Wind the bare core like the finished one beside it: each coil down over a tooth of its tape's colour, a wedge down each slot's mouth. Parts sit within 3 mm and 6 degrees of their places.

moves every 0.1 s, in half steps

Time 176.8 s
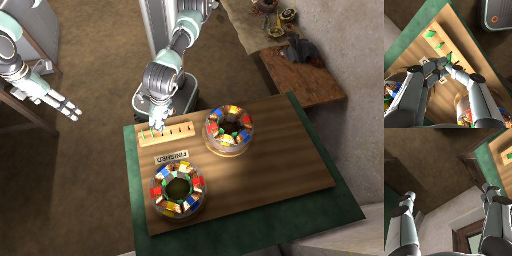C563 R393634337500600500594500466126t500425646i512574647m488574647e394566417 L473657335488599497550508586000t500503645i512491646m488496645e503600413

L523414506500546500500
L533426509500550500500
L545442511500548500500
L557456514500548500500
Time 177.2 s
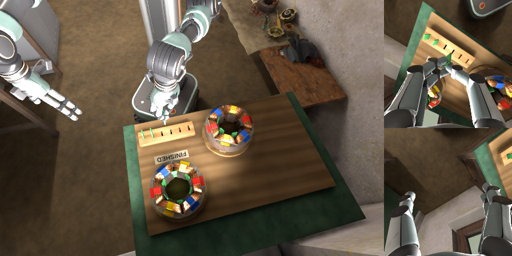C563 R393634337500600500594500466126t500425646i512574647m488574647e394566417 L480641336488599501577509564000t500503645i512491646m488496645e511598411

L571470517500550500500
L580484520500554500500
L590492521500558500500
L596496522500564500500
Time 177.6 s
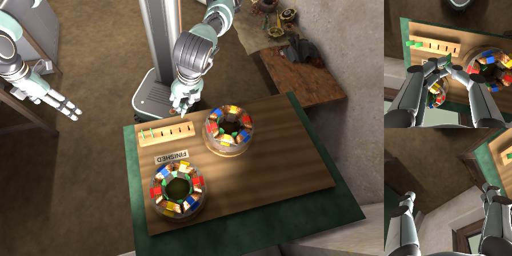C563 R393634337500600500594500466126t500425646i512574647m488574647e394566417 L497637340489599506595509529000t500503645i512491646m488496645e528593411

L602498525500568500500
L604498525500568500500
L602500525500566498500t500493496i500509496
L600504524500568498500
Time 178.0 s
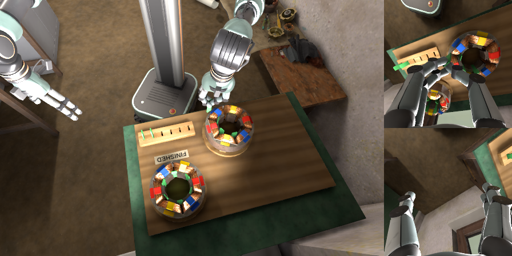C563 R393634337500600500594500466126t500425646i512574647m488574647e394566417 L519637344493599510598509480000t500503645i512491646m488496645e547584415

L580514522500558500500
L555528516500542500500
L527534509500524500500
L508532505
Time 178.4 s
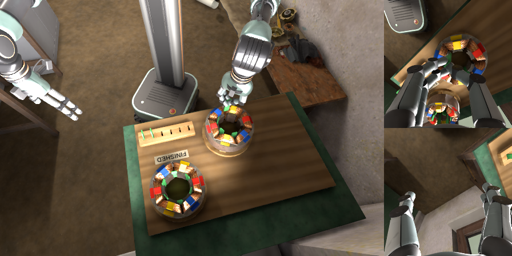C563 R393634338500600500594500466126t500425646i512574647m488574647e394566417 L532643347496599512586509450000t500504644i512492646m488496645e553580417

L500522504
L498512502
hold
hold
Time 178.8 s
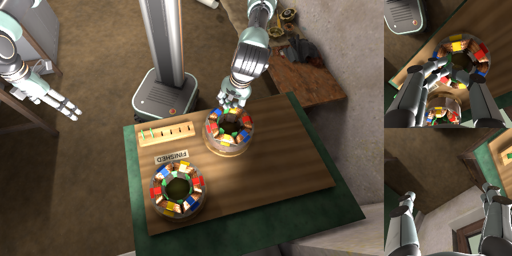C563 R393634337500600500594500466126t500425646i512574647m488574647e394566417 L532647347497599513586509450000t500504644i512492646m488496645e551582418

hold
hold
L502498500
L504500500
L502500500
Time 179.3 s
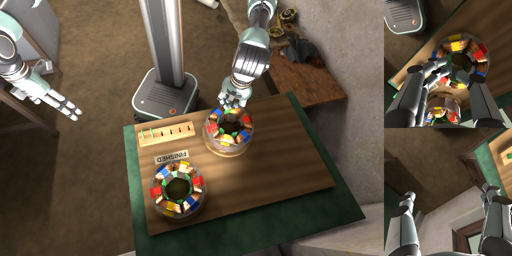C563 R393634337500600500594500466126t500425646i512574647m488574647e394566417 L533647347497599513586509450000t500504644i512492646m488496645e551582418

L500500502
L500502502
L500504504
L498506504
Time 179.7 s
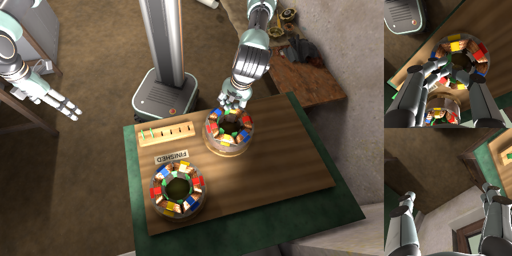C563 R393634337500600500594500466126t500425646i512574647m488574647e394566417 L533648347497599512586509450000t500504644i512492646m488496645e551582418

L500508504
hold
hold
hold
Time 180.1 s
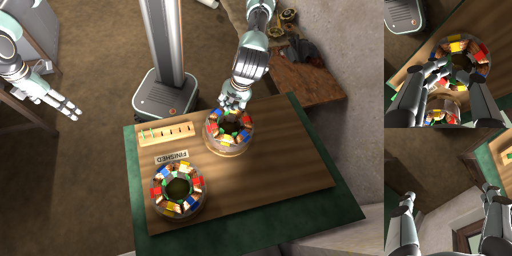C563 R393634337500600500594500466126t500425646i512574647m488574647e394566417 L533649347497599513586509450000t500504644i512492646m488496645e550583418

L496508504498502498500
L494520503496502496500
L496532504
L498538504
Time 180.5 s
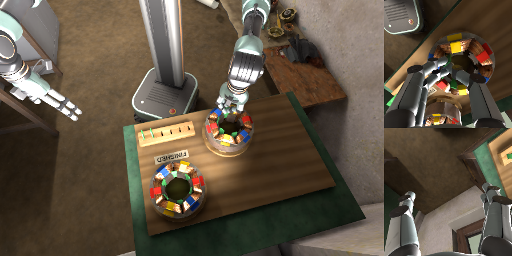C563 R393634337500600500594500466126t500425646i512574647m488574647e394566417 L532655347499599511586507449000t500504644i512492646m488496645e548585418

L498532504
L498522502
L500512502
L500506502
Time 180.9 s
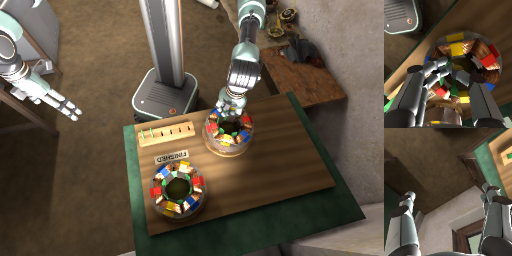C563 R393634337500600500594500466126t500425646i512574647m488574647e394566417 L532660347499599511586507449000t500504644i512492646m488496645e545587419

L500502502
hold
Lt500493497i500510496
hold
Lt500495498i500507497m500504498
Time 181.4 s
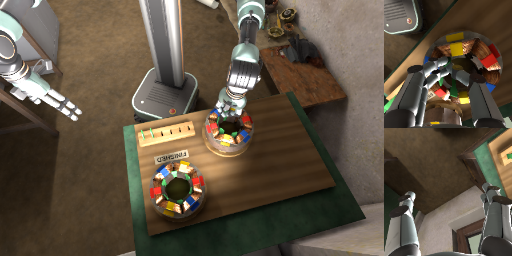C563 R393634337500600500594500466126t500425646i512574647m488574647e394566417 L532660347499599511586507449000t500504645i512492646m488496645e545588418

L498494504t500498499i500502499m500501499
L498490504t500501500i500499500m500499500
L500482502t500502500i500497500m500498500
L498474502t500503500i500496500m500497500
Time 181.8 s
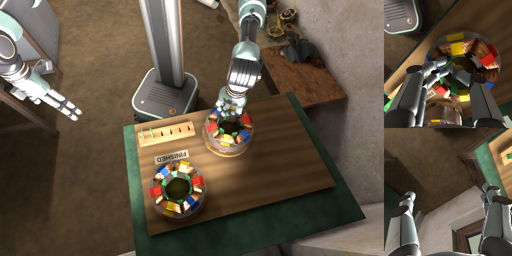C563 R393634337500600500594500466126t500425646i512574647m488574647e394566417 L532658347499599511586507449000t500506645i512490646m488495645e545587419

L480466500498500502500t500504500i500496500m500495500
L458466496t500512500i500491500m500490501
L429476489496500504500i500494500m500491501
L405484484494502503500i500497500m500493501
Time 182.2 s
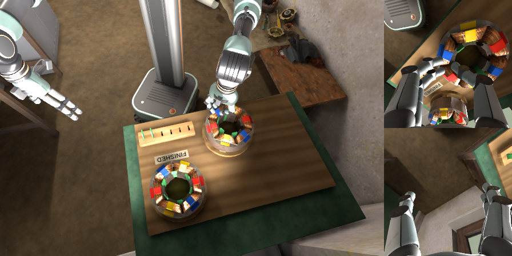C563 R393634338500600500594500466126t500425646i512574647m488574647e394566417 L521652345497600508585507449015t500516645i512483646m488486646e543588418

L395492483494502503500
L391494481493500505500m500498500
L391496483493500505500
L395498483493502505500m500499500
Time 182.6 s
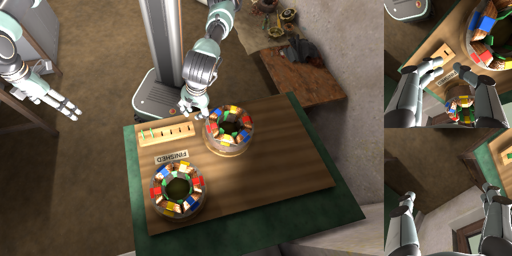C563 R393634337500600500594500466126t500425646i512574647m488574647e394566417 L498652341493600504585508447018t500518645i512483646m488483646e526596416

L395498483493502505500i500500501
L395498483494500503500
L393502483494500503500
L399506484493500505500
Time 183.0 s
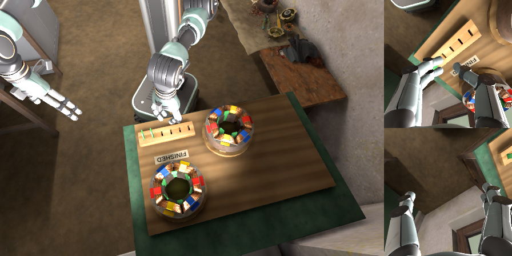C563 R393634337500600500594500466126t500425646i512574647m488574647e394566417 L476653337490600500584508447018t500518645i512483647m488483646e507600413

L415518487
L433526491496502504500
L462528496
L484528500498500502500
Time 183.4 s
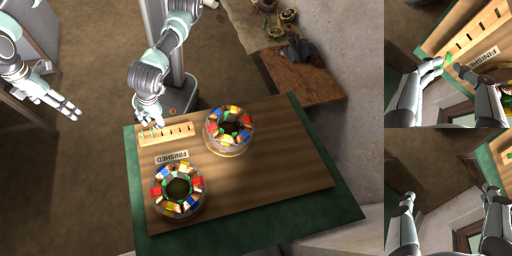C563 R392634337500600500594500466126t500425646i512574647m488574647e394566417 L464658335488599498584509446018t500518645i512483647m488483646e496599412

L496518502
L500508502
L500502502
hold
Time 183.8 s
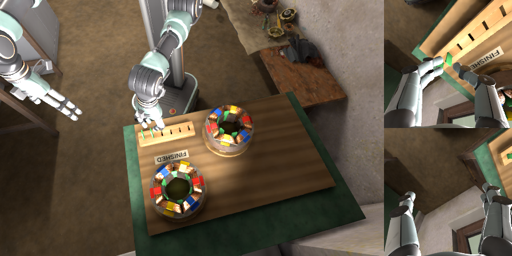C563 R393634337500600500594500466126t500425646i512574647m488574647e394566417 L464661335488599498584509446018t500518645i512483647m488483646e495599412

hold
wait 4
L500498500
hold
hold
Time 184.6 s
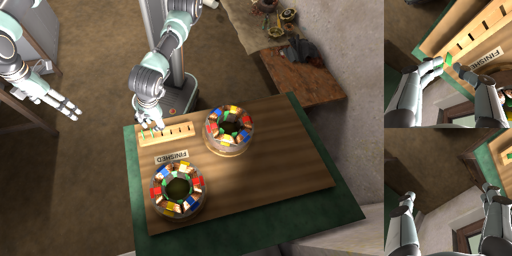C563 R393634337500600500594500466126t500425646i512574647m488574647e394566417 L464661334488599498584509446018t500518645i512483647m488483646e495599412

hold
L500502502t500496501i500506500m500504501
L500510502498502500500
L498518502t500496500i500506499m500505500
L498522502500502500500t500495500i500506500m500506500
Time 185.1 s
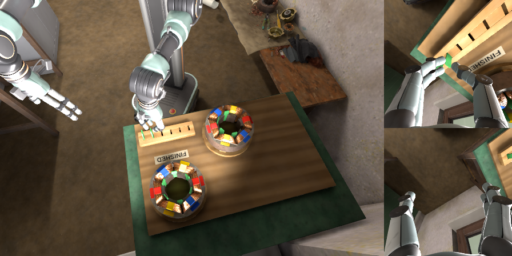C563 R393634337500600500594500466126t500425646i512574647m488574647e394566417 L464663334488599497583509445011t500515646i512488647m488486647e495599412

L498520502t500494500i500506500m500506500
L500514502i500505500m500506500
L500506502t500495500i500505500m500506500
L500500502t500498499i500502499m500502499
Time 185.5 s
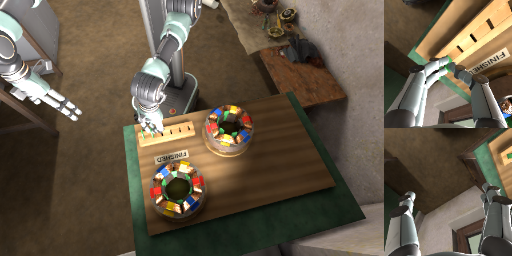C563 R393634337500600500594500466126t500425646i512574647m488574647e394566417 L464667334488599498583509445000t500509646i512494647m488493647e495599412

Lt500494498i500505498m500505498
Lt500491496i500507497m500508496
Lt500490495i500507497m500509496
L500498502i500507497m500510496
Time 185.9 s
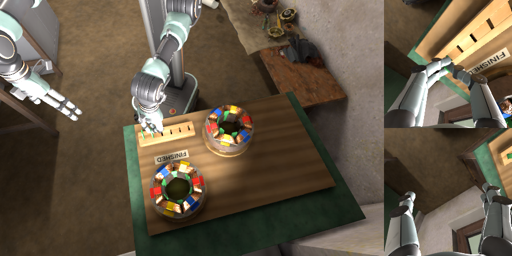C563 R393634337500600500594500466126t500425646i512574647m488574647e394566417 L464667334488599497583509445000t500506645i512498645m488494647e495599412

hold
hold
L500490502
L500480502i500505498
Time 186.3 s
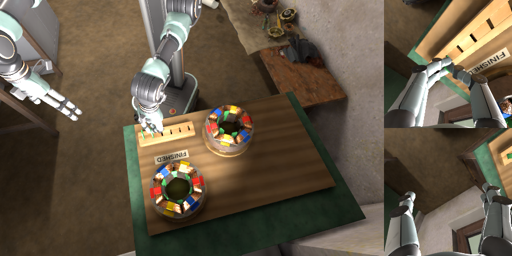C563 R393634337500600500594500466126t500425646i512574647m488574647e394566417 L464666334488599497583509445000t500506644i512499645m488494647e495599412

L500456502
L502432504500496500500
L510416503500470500500
L518412504500444500500
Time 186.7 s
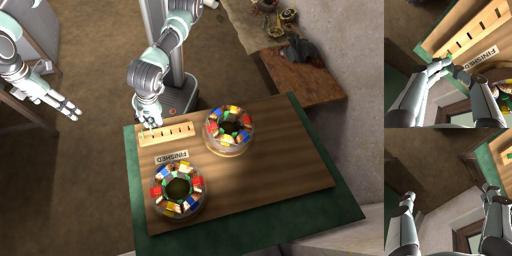C563 R393634337500600500594500466126t500425646i512574647m488574647e394566417 L465654334488599496587509452000t500506644i512499645m488494647e496599413

L532418503500434500500
L544434505502434500500
L558450502502434500500
L568466501500434500500
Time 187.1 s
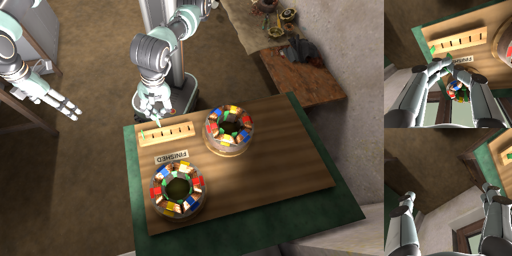C563 R392634337500600500594500466126t500425646i512574647m488574647e394566417 L473640334491599491600509499000t500506644i512499645m488494647e504600413

L580482504500432500500
L588490505500426500500
L594494504500422500500
L594498502500422500500
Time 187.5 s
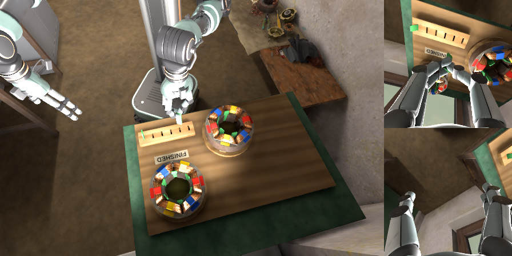C563 R393634337500600500594500466126t500425646i512574647m488574647e394566417 L492637334497599488587509549000t500506644i512499645m488494647e520598414

L596500502502420500500
L592498503500422500500
L594498504500422500500
L594498504500422500500
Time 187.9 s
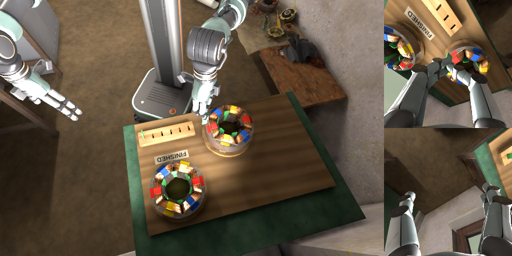C563 R393634337500600500594500466126t500425646i512574647m488574647e394566417 L513637334504599488545509589000t500506644i512499645m488494647e537591415

L594498504500422500500
L592498503500422500500
L592502501500422500500
L590510503500424498500
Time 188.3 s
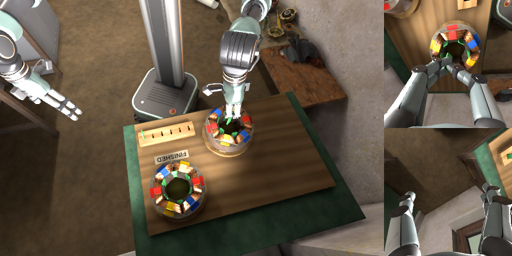C563 R393634337500600500594500466126t500425646i512574647m488574647e394566417 L533638334510599493488508599000t500506644i512499645m488494647e550582415

L570520503500436498500
L548528503498452500500
L524530502498474500500
L506526505
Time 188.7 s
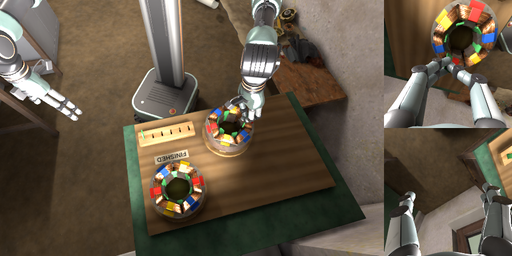C563 R393634337500600500594500466126t500425646i512574647m488574647e394566417 L545644334512599497454508588000t500506644i512499645m488494647e552580415

L498516504
L498508502
hold
hold
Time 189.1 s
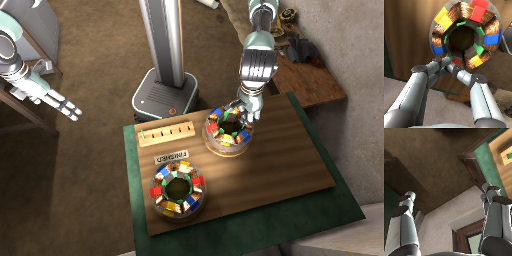C563 R393634337500600500594500466126t500425646i512574647m488574647e394566417 L545647334512599497454509588000t500506644i512499645m488494647e550581415

hold
L500498504
L499500506
L500502504
L500504504t500492497m500510495
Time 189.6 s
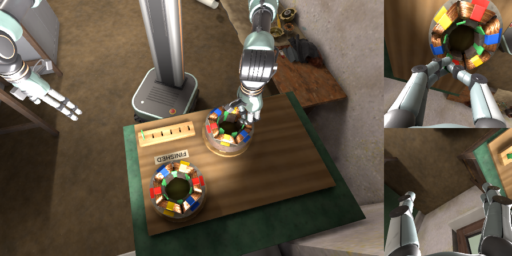C563 R393634337500600500594500466126t500425646i512574647m488574647e394566417 L545647334512599497454509588000t500506644i512499645m488494647e550581415

L498508502
L498510504
hold
hold
